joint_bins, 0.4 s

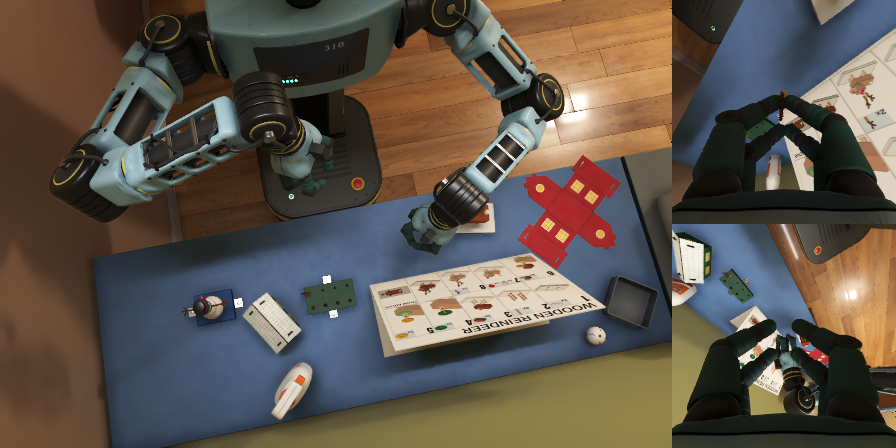R joints 103 33 -61 120 111 -101 -56, 328 -38 1117, 12 23 -97, -87 50 1, 15, tips 18 -15 131, 19 16 131, -19 16 131, -19 -15 131. L joints 47 45 -44 117 -111 101 101, 443 158 893, 11 -18 -98, 71 70 -5, 0, tips 18 7 131, 19 -9 131, -19 -4 130, -19 7 131. Torso joints 642. Base. Camera 557 -49 1869, -18 4 -98, 19 98 0

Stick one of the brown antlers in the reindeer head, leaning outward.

128 128 128 128 128 128 128 34 128 128 128 128 128 128 128 128 128 128 128 128 108 170 157 148 142 123 169 0 128 128 128 129 127 128 128 128 128 128 128 128 128 128 128 128
